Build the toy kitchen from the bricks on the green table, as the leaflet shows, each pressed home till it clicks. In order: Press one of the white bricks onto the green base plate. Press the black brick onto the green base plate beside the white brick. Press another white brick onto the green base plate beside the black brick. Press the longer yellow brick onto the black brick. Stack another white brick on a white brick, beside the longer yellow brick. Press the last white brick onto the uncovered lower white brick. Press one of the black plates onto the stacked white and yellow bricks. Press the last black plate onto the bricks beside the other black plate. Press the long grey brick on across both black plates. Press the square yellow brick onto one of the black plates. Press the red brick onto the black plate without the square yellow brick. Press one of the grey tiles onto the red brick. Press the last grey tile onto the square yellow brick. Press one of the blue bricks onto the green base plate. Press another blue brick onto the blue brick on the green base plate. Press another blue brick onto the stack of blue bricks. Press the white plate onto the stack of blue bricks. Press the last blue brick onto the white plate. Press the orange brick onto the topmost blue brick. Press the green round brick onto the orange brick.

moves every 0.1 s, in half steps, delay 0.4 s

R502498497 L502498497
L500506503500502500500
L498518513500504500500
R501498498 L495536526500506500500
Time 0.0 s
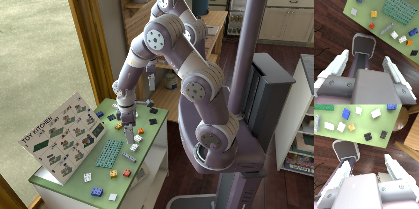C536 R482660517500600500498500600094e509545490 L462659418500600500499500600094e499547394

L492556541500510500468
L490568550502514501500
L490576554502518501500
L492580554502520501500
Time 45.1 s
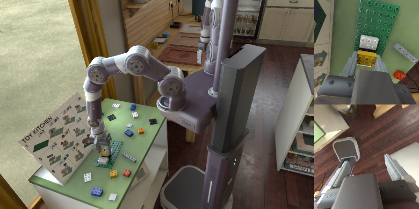C536 R568660587500600500567500574094e569545549 L415723450500600500597500478046e435599449

L502512501
L503512500
L504518498
L504526498
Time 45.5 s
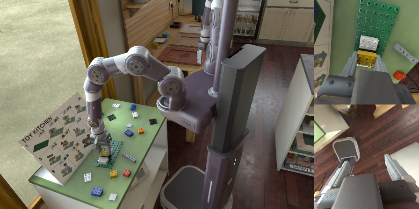C536 R568660587500600500567500574094e569545549 L415724451500600500597500478046e435599449

L504526498
hold
L503516500
L503504500
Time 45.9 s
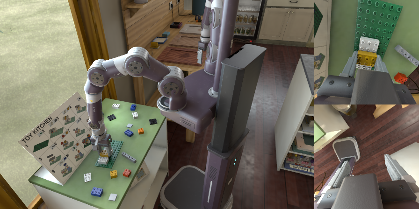C536 R568660587500600500567500574094e569545549 L415726451499600499597500478046e434602449

L501502498
hold
hold
L503502500500500500511
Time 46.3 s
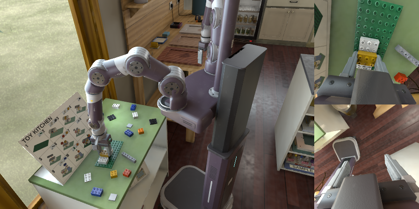C536 R568660587500600500567500574094e569545549 L415726451499600499597500478046e434602449

hold
hold
hold
L501494498
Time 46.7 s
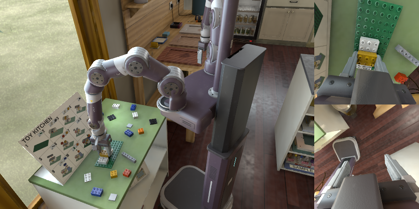C536 R568660587500600500567500574094e569545549 L415726451499600499597500478049e434602449

L503480500
L503468500
L505470506500502500500
L509480519500506500500
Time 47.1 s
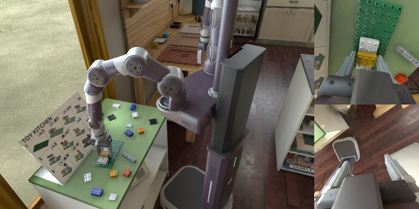C536 R568660587500600500567499574094e569545549 L415727451500600499597500478057e434602449

L517488545500514500500
L525490571501522498505
L535492588501528498500
L539494596500534500500
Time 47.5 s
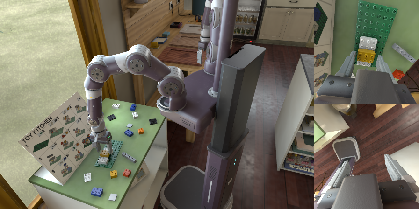C536 R568660587500600500567499574094e569545549 L416721453499600499597500476057e436596451

L540498597500536500500
L541500593501536498500
L539504589501538498500
L539506589503538500500
